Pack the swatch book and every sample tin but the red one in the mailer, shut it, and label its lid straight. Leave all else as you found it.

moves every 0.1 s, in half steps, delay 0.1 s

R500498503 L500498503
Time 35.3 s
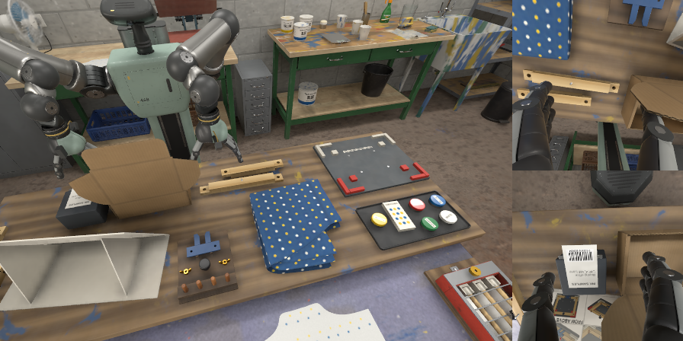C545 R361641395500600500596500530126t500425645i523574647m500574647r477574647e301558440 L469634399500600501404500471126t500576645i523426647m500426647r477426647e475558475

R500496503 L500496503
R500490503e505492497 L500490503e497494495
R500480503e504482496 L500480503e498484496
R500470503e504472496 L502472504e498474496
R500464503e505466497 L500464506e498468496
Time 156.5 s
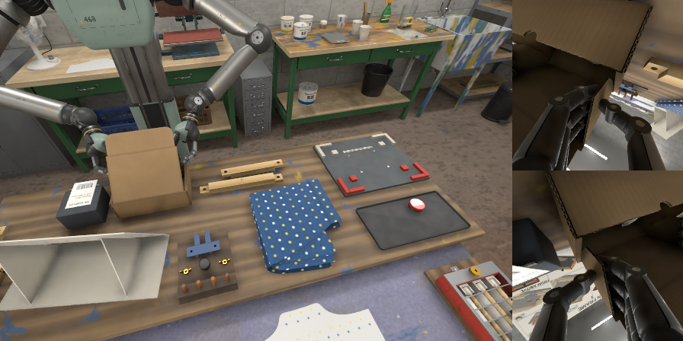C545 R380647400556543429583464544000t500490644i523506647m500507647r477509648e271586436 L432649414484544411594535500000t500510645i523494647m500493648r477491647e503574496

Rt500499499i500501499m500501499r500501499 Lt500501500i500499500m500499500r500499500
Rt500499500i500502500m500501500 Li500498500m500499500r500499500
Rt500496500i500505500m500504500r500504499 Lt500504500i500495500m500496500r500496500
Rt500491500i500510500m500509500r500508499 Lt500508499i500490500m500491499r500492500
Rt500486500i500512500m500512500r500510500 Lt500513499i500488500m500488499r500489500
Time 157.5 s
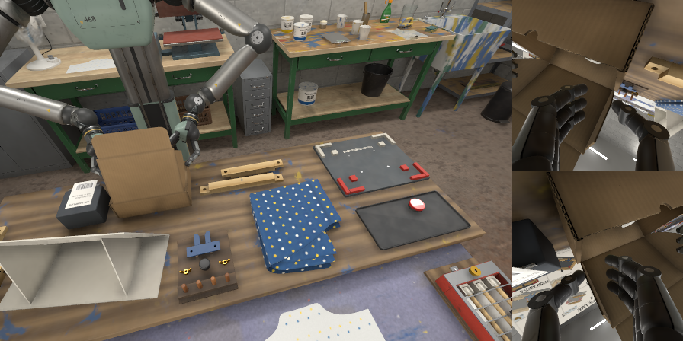C545 R380647400556543430582465544031t500472645i523520646m500521647r477521647e271586436 L432648414484544411594535500041t500533644i523475647m500474647r477473647e503574496

Rt500504500 Lt500503501i500491500
Lr500496500
hold
hold
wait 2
R496496507 L499494507
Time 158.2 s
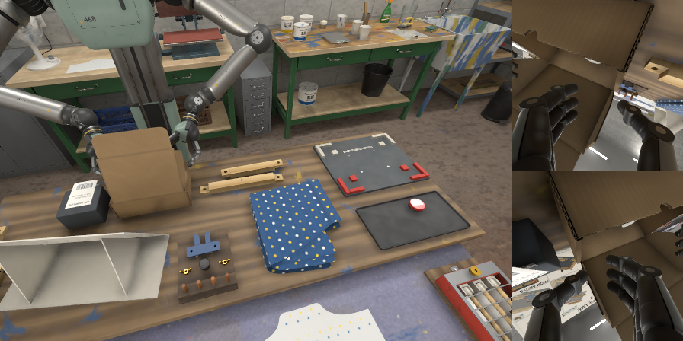C545 R380647400556543430583465544027t500477645i523521646m500521647r477521647e271586436 L432648414484544411594535500059t500540645i523462647m500463647r477462647e503574496

R490488520 L498488520
R481478534501500499500 L501480535501500501500
R467470540506500500500 L506470548504500501500
R451470531511500502500 L520466547513504503500
R432474507520496504500 L543468533525508508500
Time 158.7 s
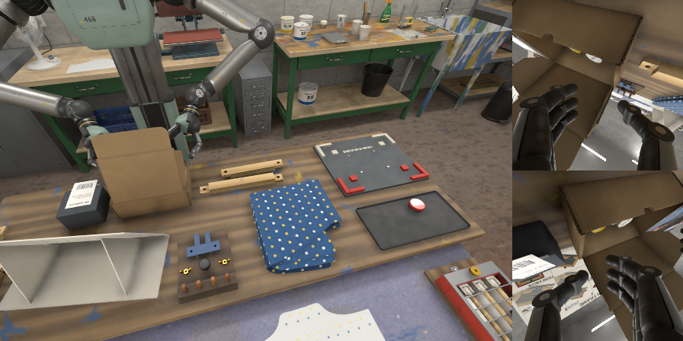C545 R374643407556546431583464543027t500477645i523521646m500521647r477521647e266584439 L433644422483546413593536501059t500540645i523462647m500463647r477462647e506572501

R425480485526494507500e415382505 L558472519532512512500
R432484469530494508500e433376500 L554470511533512514500
R447488461532492509500e455394500 L544468504535510512500
R453490456532492509500e473418500 L535462499535510512500
R475494435536492511500 L525444490536512513500
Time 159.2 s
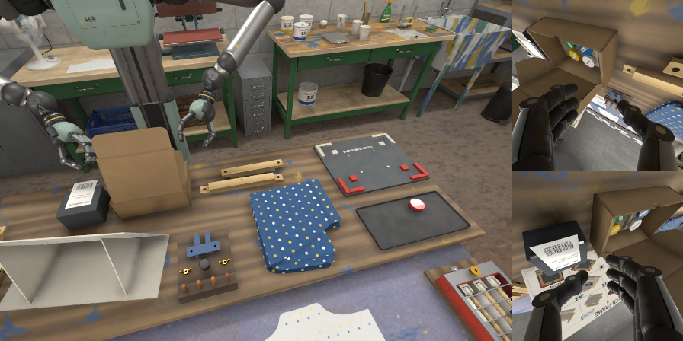C545 R359639402556563446583460539027t500477645i523521646m500521647r477521647e248558440 L445636426471564429589545504059t500540645i523462647m500463647r477462647e515548519

R500498412539492513500 L514428481541514515500
R515498396541492515500 L508416473546514514500
R522496388542492513500 L504408466549514514500e497456422
R525496394540492512500e605474412 L495410461545512513500e489454407
R527496403538494512500 L485414454539510513500e481454398
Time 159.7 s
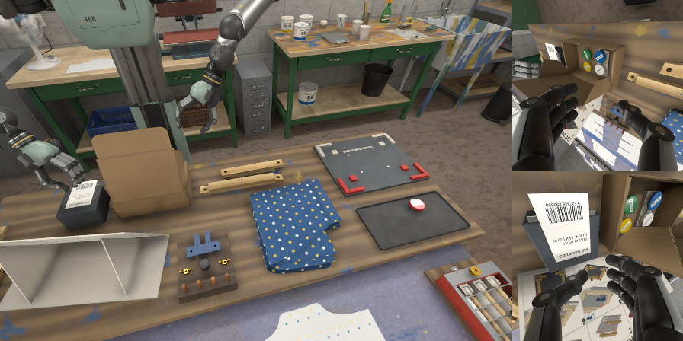C545 R360639375550584480585457530027t500477645i523521646m500521647r477521647e260547425 L448615420452580464583555513059t500540645i523462647m500463647r477462647e516537513

R536496417535494512500 L473428452530510511500
R553500435530494511500 L464448450520506507500
R568504451525494508500 L463466451513504503500
R585510479514496505500 L469478459
R595512504506498502500 L476488473
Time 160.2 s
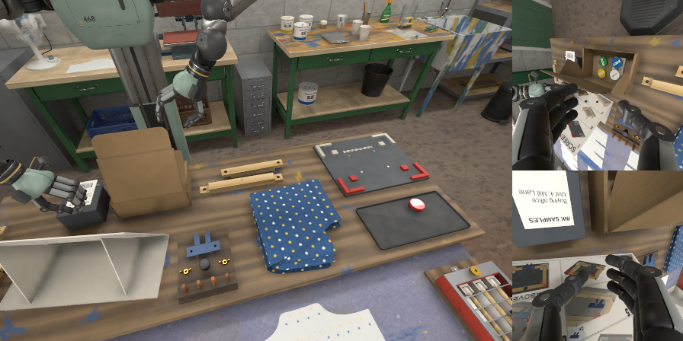C545 R374640357542590509587457523027t500477645i523521646m500521647r477521647e296544408 L441601406444582485579558520059t500540645i523462647m500463647r477462647e510528489

R599514521 L485494490500500500500
R595512528499502501500
R593514531
R585514528 L497498503
R563510519
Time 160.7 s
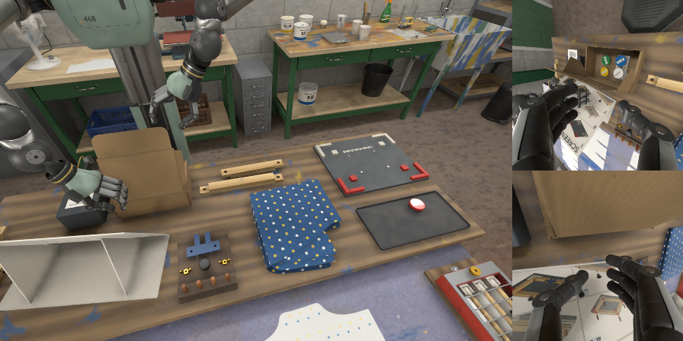C545 R401644364541591511588458522027t500477645i523521646m500521647r477521647e320549407 L439600404444582485579557520059t500540645i523462647m500463647r477462647e507527484

R539506513
R515502508
R500498503
hold
hold
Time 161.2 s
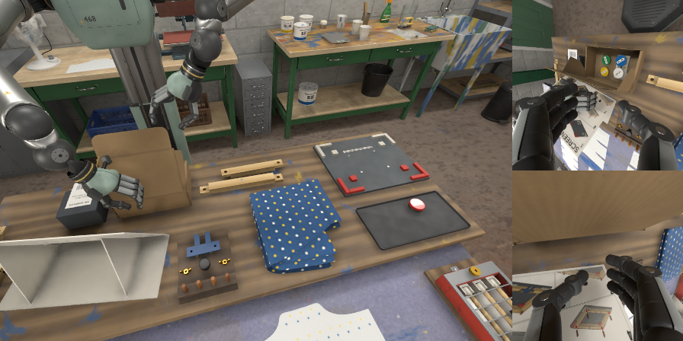C545 R409646366541591510588458522027t500477645i523521646m500521647r477521647e328551408 L439600404444582485579558520059t500540645i523462647m500463647r477462647e507527484

hold
Rm500499499r500499499 L496500502
Rt500503500i500496500m500495499r500496499 L480502496500502500500
Rt500504500i500495500m500494500r500495500 L460502491500504500500
Rt500504500 L434504484501504499500
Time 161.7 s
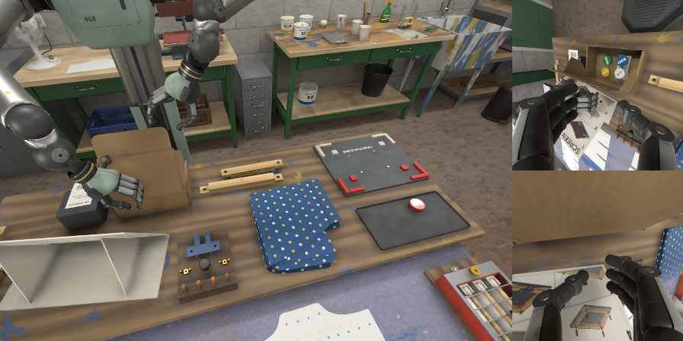C545 R409646366541591510588458522023t500478645i523519647m500519646r477519646e328551408 L436601403444582486579558519059t500540645i523462647m500463647r477462647e507527483

Rt500504500i500495500m500496500r500496500 L411504480501504499500
Rt500504500i500495500m500495500r500495500 L398502479e456498435
Rt500504500i500495500m500495500r500495500e508496499 L396500482e454498438
Rt500504500i500495500m500495500r500496500 L400500492e454502443
Rt500504500i500495500m500495500r500495500 L412504505
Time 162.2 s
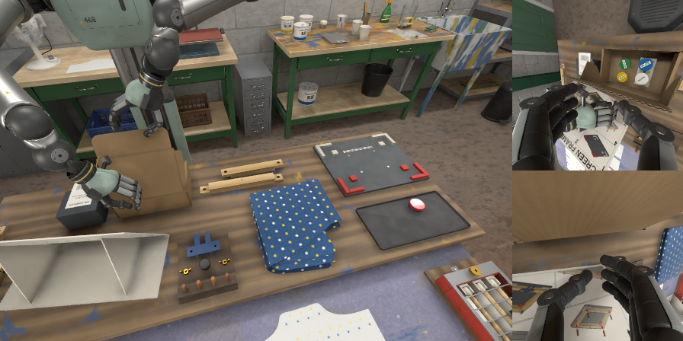C545 R409646365541591510588458522012t500483645i523513647m500512647r477513647e328551408 L414602397444582488580557518059t500540645i523462647m500463647r477462647e497527467

Rt500504500i500495500m500495500r500495500 L438516531
Rt500504500i500495500m500495500r500495500 L465528555
Rt500504500i500495500m500496500r500495500 L481534563
Rt500504500 L485542565
Rt500504500i500498500 L488546559
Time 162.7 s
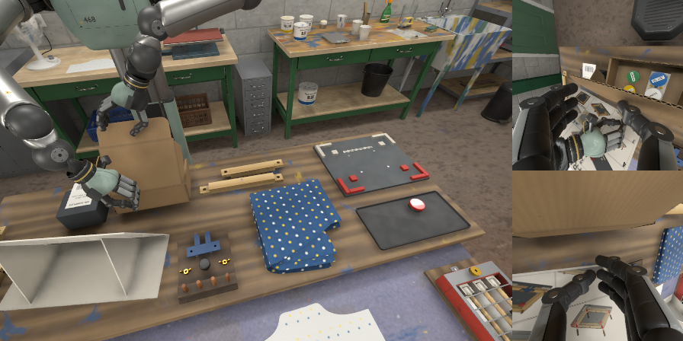C545 R409646366541591510588458522000t500489645i523505647m500505647r477506647e328550408 L399608407445582487580557518058t500538645i523462647m500463647r477462647e495531463

Rt500504501 L488552556t500502500e509530511
Rt500501500m500498499 L488558553e506530508
R496500502t500504498i500498499m500496498r500497499 L483574552t500509502e502544504
R492506509r500498499 L485568541500500503500t500508501e503546508
R490514523500502500500 L492564536e505538510
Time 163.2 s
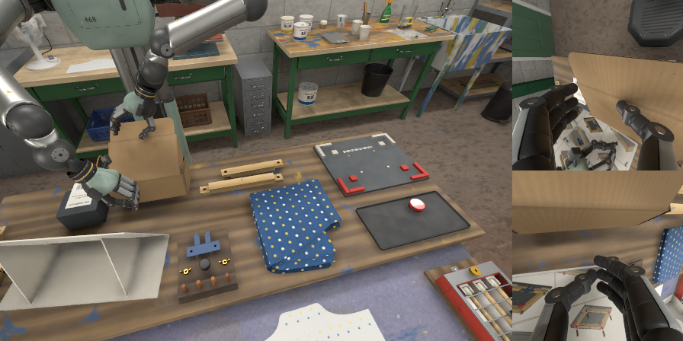C545 R409646366541591510588458522000t500491645i523503646m500506647r477503646e328551408 L396623421445582488580557518058t500539645i523462647m500463647r477462647e497540466

R489520533t500503499 L494566534
R489522536500502500500 L492568530
R489524530500502500500 L494570522
R493524523500502500500 L497570516
R495524514500502500500 L498558511
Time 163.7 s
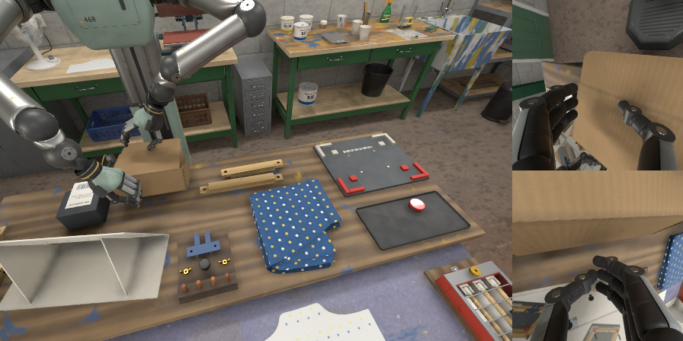C545 R406652373541591509588458521000t500492645i523502646m500506647r477502646e321554408 L394642429444582488580557518060t500540645i523462647m500463647r477462647e496551468

R496518510 L499542507
R498510506 L499522504
hold
Rt500502499m500497499
hold
Lt500501501
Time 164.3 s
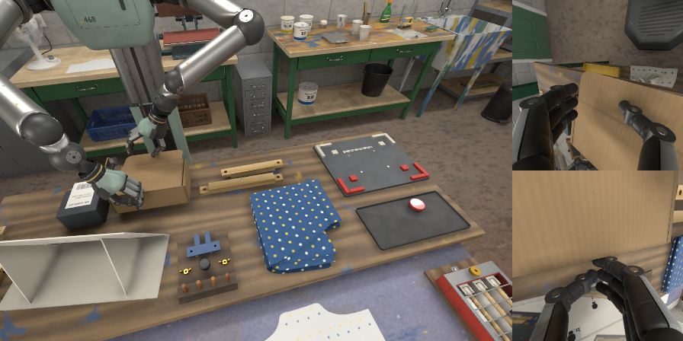C545 R406656374541591509588458520000t500492645i523502646m500506647r477502646e321557408 L394650430444582488580557518061t500541645i523462647m500463647r477462647e495557468

Lt500500501
Lt500499500
L496498502
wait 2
L499500501
hold
R497498500 Lt500499500
R500498494
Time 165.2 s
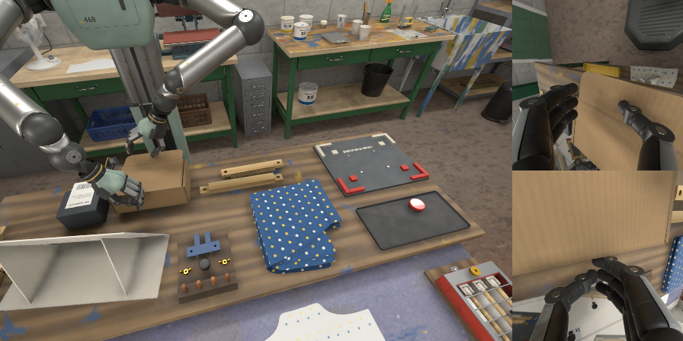C545 R406656374541591509588458520000t500491645i523502646m500506647r477502646e321557408 L394650430444582488580557518060t500540645i523462647m500463647r477462647e495557468

R502496489
R503494484
R502490486 Lt500501500
R499482492
R497482497 Lt500502500
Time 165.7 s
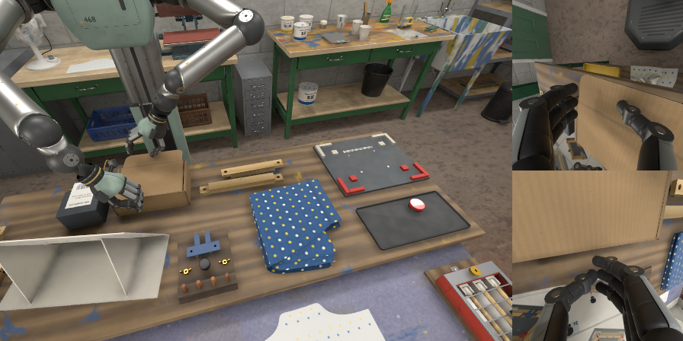C545 R407655371541591509588458520000t500491645i523502646m500506647r477502646e324556408 L394650430444582488580557518058t500538645i523462647m500463647r477462647e495557468

R497488500500502500500
Lt500503500
hold
hold
R492500515500502500500 Lt500503500
R487500526500506500500
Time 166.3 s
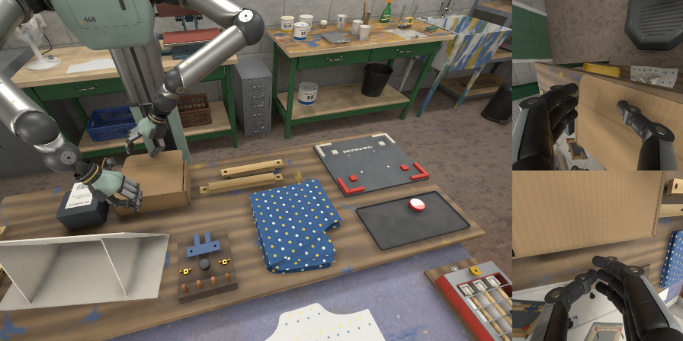C545 R407653370541591509589458519000t500491645i523502646m500506647r477502646e324555408 L394650430444582488580557518058t500539645i523462647m500463647r477462647e495557468

R483502531500508500500
R485506529501506499500 L499500504t500504500
R490514523 L502510510496506499500
R495516514500502500500t500503499 L505520515493510499500e500506503
R499510510 L506530514490508499500e500512506
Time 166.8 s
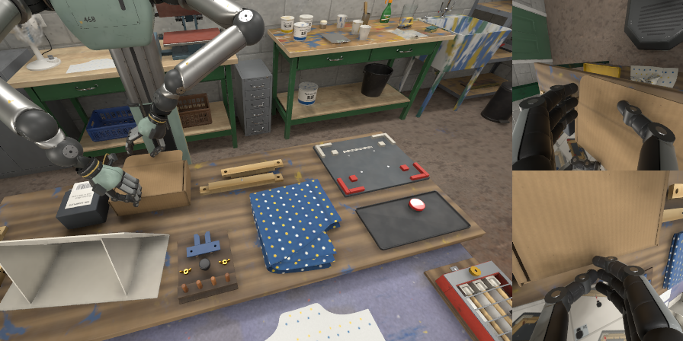C545 R404655377542590507589457515000t500491645i523502646m500506647r477502646e315557408 L394651430444582488581557515059t500539644i523462647m500463647r477462647e495558469

L506536508487504499500t500505501e501518508
L504538501486500498500e498524509
Rt500502499 L502536494486500498500t500509502e496526507
L501528490489500498500
L503522487491498498500t500510502
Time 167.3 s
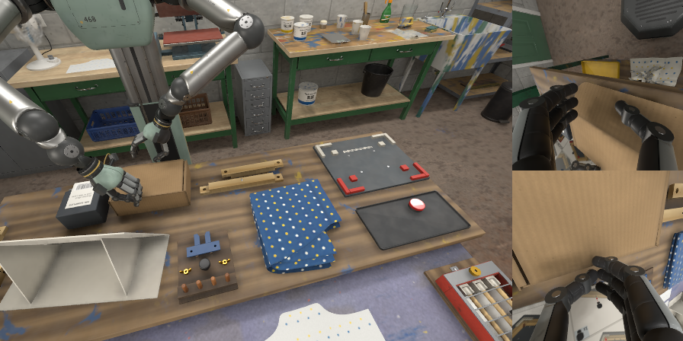C545 R404655377542590507589457514000t500492645i523501645m500506647r477502646e315558408 L395658432445581481582557506055t500535644i523462647m500463647r477462647e495562471

L502516489494498500500t500511501
L501510496t500513501
L499506507501500501500t500514501
R497508503 L497504521507500501500t500515501
R500502494 L497498540511500497500t500513501
